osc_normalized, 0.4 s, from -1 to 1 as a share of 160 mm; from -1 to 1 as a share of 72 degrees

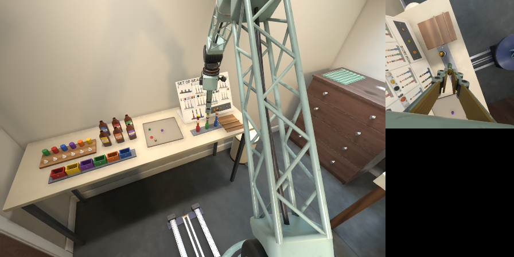R 840 -253 174, 0 0 -100, -87 49 0, 13. Camera 57 178 803, 69 -28 -67, -38 -92 0

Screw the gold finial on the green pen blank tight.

[0.004, 0.001, 0.000, -0.001, -0.001, -0.485, 0.91]
